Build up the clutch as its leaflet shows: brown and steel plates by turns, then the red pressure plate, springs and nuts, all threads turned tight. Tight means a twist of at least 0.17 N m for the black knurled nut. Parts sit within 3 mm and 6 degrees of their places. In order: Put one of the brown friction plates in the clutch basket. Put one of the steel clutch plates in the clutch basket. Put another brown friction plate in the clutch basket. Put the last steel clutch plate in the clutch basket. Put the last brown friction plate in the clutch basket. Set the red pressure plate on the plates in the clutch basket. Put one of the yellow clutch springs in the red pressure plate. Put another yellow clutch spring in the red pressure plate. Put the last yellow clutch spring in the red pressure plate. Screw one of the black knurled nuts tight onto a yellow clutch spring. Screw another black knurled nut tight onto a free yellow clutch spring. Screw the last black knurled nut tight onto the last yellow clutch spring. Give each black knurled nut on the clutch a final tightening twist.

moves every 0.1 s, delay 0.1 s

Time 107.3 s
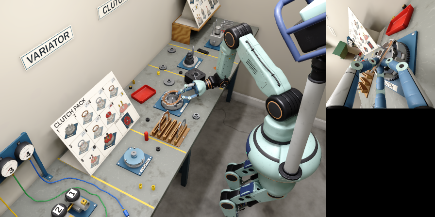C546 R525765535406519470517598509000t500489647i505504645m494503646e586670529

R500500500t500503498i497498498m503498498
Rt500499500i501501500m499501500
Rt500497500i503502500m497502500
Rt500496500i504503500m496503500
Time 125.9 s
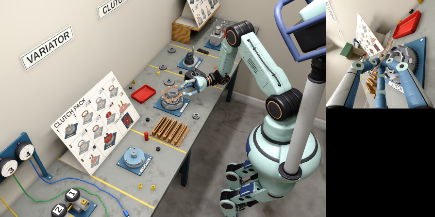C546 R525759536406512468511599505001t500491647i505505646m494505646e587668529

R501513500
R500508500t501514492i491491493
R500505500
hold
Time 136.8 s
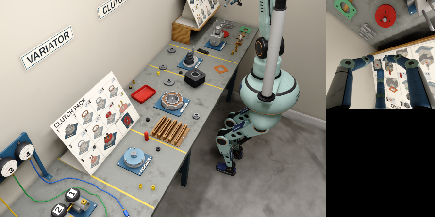C546 R614714720489582556401486501036t500474647i522513647m477513647e628624607

hold
R500501500
R501504505498500500500
R501511510495500499500
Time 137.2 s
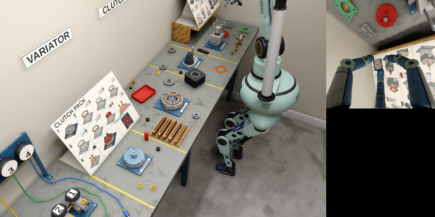C546 R614714721489582556401486501036t500474647i522513647m477513647e628624607

R501526514490500498500
R501542514485500497500
R501553513480500496500
R500559512476500495500
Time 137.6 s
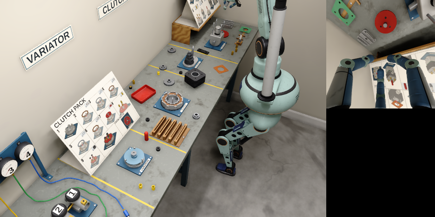C546 R615722725490588547401488502036t500474647i522513647m477513647e627631619

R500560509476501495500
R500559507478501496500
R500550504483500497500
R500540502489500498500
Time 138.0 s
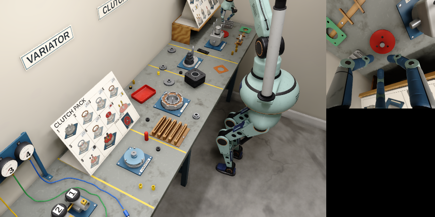C546 R615751728498599511400497506036t500474647i522513647m477513647e625653642

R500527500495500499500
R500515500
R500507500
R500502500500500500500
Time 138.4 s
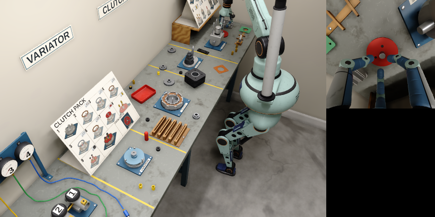C546 R615764728500600500400500506036t500474647i522513647m477513647e624665650

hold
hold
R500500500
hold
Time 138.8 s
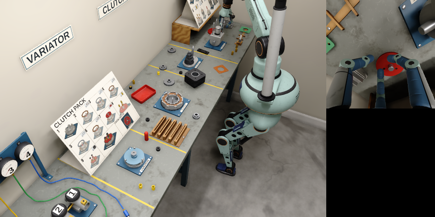C546 R615764728500600500400500506036t500474647i522513647m477513647e624665650

hold
R496502503500500504500t500502499i497498499m503498499
R491504507501499508500t500506498i493495497m507496497
R487507511501499511500t500502500i498498499m503499499
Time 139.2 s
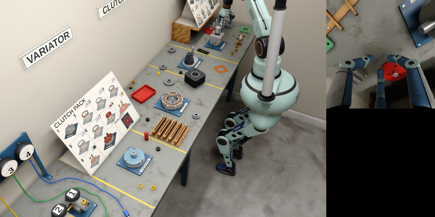C546 R615765729498600500400498506036t500474646i522513647m478513647e625665650

R484508513501499513500t500504499i494497498m506497498
R484509512501500513500t500499501i500500501m500500501
R485509510501500512500t500504499i495497499m505497499
R486509507501500509500t500500501i501500501m499500501
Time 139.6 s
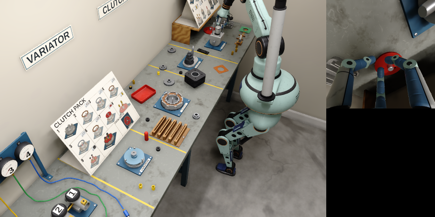C546 R608768734481598501402481505024t500478645i516510645m483510645e627671653

R489510503500500506500t500499501i504502502m497502502
R492509501i505503502
R496508500500500502500m497502501
R497506500
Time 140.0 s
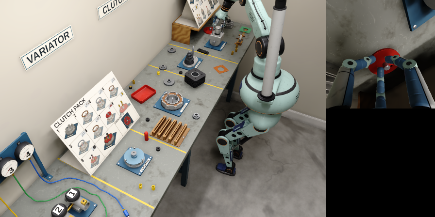C546 R603772736472596501404472505028t500478646i519511646m481511647e627676655

R499504500
R500502500
hold
hold
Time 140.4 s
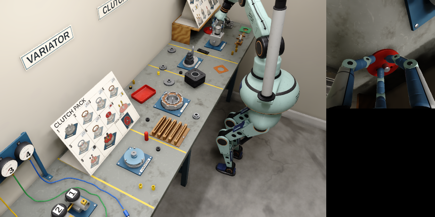C546 R602774736471596501405471505030t500477647i520511647m480512647e627677656

R498501499500500503500t500505500i495498500m504497500
R497501498500500507500
R498501499501500507500t500505500i495497500m504497500
R499502500501500504500i498498500
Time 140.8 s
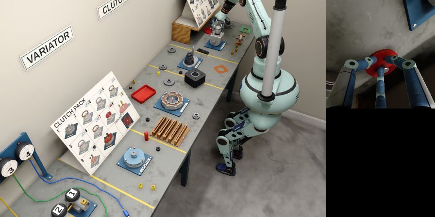C546 R601774735466594501406466505024t500481647i517510647m483510647e628677656

Rt500504499i495497498m505497498
Rt500502500i498499500m503499500
Rt500503499i495497498m505498498
Rt500507497i491495496m509495496
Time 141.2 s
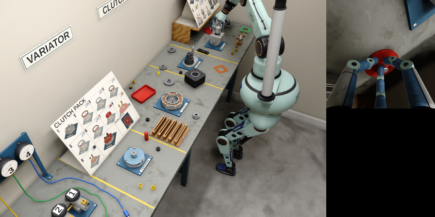C546 R601775735463593502407463504014t500485646i513508646m487507646e629677656

Rt500500501i501500501m500500501
Ri503502502
Rt500496502
R500502500
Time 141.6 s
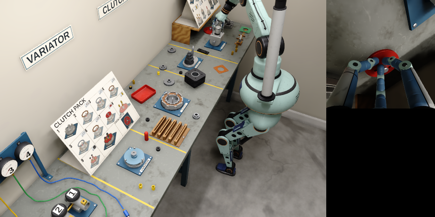C546 R601775735463593502407463504009t500487646i511506646m490506646e629677656

R500504500
R500506500
Rt500497501
R499503500t500495502
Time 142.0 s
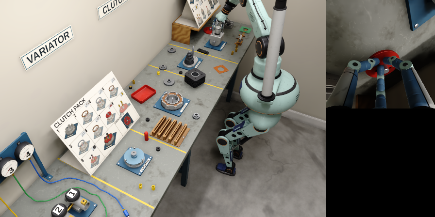C546 R601775735463593502407463504011t500489645i513508647m488507647e629678656

Rt500494503
R500503499t500493503
R502503498
R506503497t500492504
R509503495
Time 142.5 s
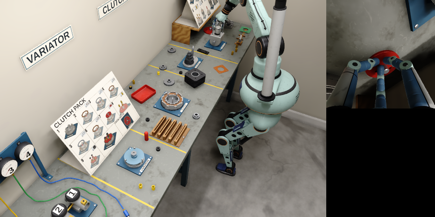C546 R601775735463593502407463504011t500488645i513508647m488507647e629677656

R512503493t500491505
R514503492t500490505
R516503492t500489505
R516500492t500499500
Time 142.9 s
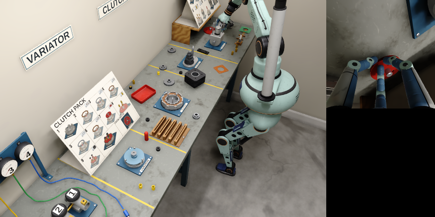C546 R607776732463593502407463504015t500483648i513508647m488507647e631674655

R517501491
R516502491t500500499
R515502492t500500499
R514501493
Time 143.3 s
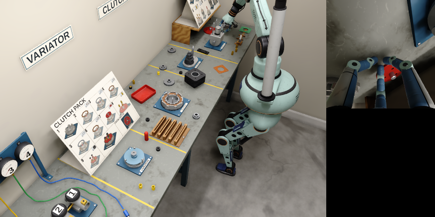C546 R614776728463593502407463504014t500484647i513508647m488507647e634670654

R510501495
R507501497
R504501498t500499501
hold
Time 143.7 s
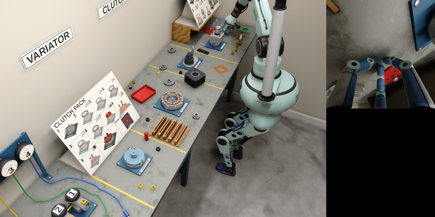C546 R618777727463593502407463504013t500485646i513508647m488507647e636669653

hold
hold
R500498500t500485501i510506500m489506500
R499496500500499500500t500470500i521512500m479512500
R498495501500496498500t500460498i526515500m474515500
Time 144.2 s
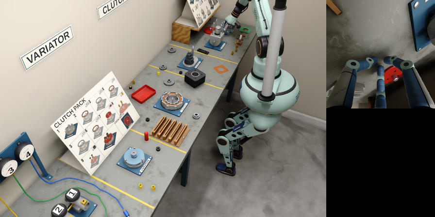C546 R618776726463593502407463504024t500479647i517510647m483510647e636668653

R497496501501492496500t500464497
R496498502502490495500t500471496
R495499503502489495500
R494500503502488495500t500491499
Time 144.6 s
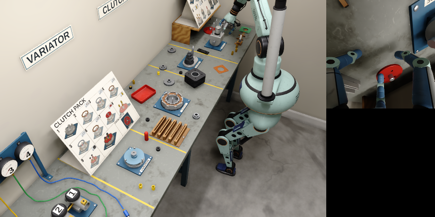C546 R617774727468595500405469492083t500441643i539523647m461522647e635668653

R494499503502488495500t500504503
R495499502502488494500t500514504
R494499502502488494500t500516504
R494499502502488494500
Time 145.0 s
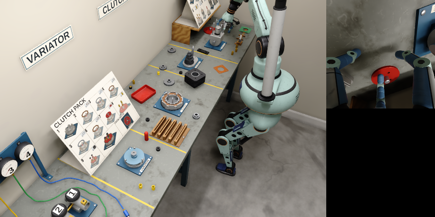C546 R615774728477597497406477474082t500445645i540523647m460523647e631670653

R495498502502488494500
R494499502502488494500t500502500
R494500503502488494500
R494501502502488495500
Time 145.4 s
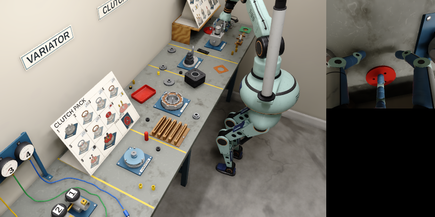C546 R612773729486599497411486457077t500453647i540523647m460523647e628671653

R494501502502488495500
R494501502502488494500
R494501502502489494500
R494502502502490495500
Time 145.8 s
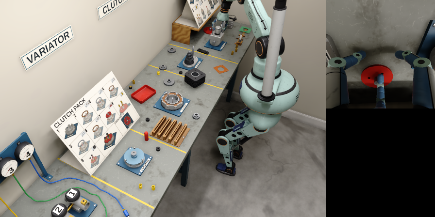C546 R610774730495600498419494441077t500453647i540523647m460523647e624672653

R495503502501491496500
R496503502501494497500
R498502501
hold
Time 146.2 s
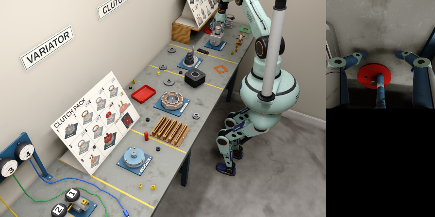C546 R608775730500600500426500433077t500453647i540523647m460523647e621674653

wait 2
R500501500
R499503500
R499504500
R499503501
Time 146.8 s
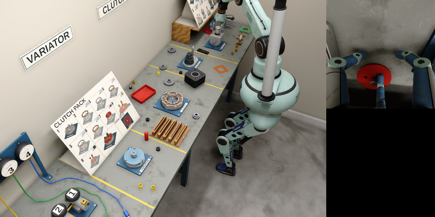C546 R608775730500600500426500433077t500453647i540523647m460523647e621675653

R499503500
R500503500m499500500
R500503500m498501500
R500504500
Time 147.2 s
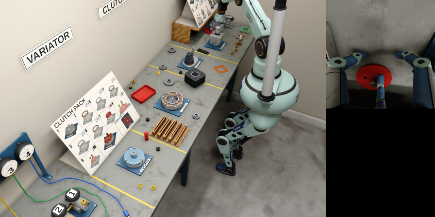C546 R608776730500600500426500433076t500453647i540523647m461522646e621675653

Rm497501500
R500500500500500500500m496501501
hold
Rm496501501
hold
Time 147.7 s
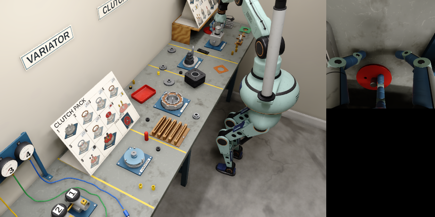C546 R608776731499600500426500433077t500453647i540523647m460523647e621675653

R500501500
hold
Rm497501500
R500502500499500499500
R500503500
R501503500
hold
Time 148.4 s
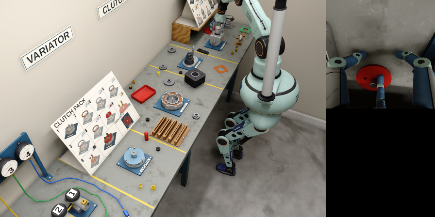C546 R608777731500600500426499433077t500453647i540523647m460523646e621675654

R503503498m497501501
R505503497
R508502496m499501501
R511502494
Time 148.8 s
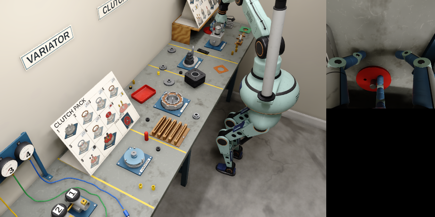C546 R609777730499600500426499433080t500453647i540523647m455525647e621674653

R513502493m505499501
R515502491m507498501
R517503490m509497500
R518503490m510496500
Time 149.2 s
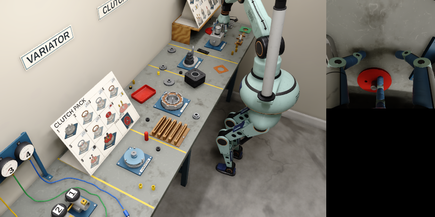C546 R615777727499600500426499433082t500453647i540523647m453526647e623671652

R517503491m511496500
R516502491m511496500
R514503492m510496500
R512503493m510496500
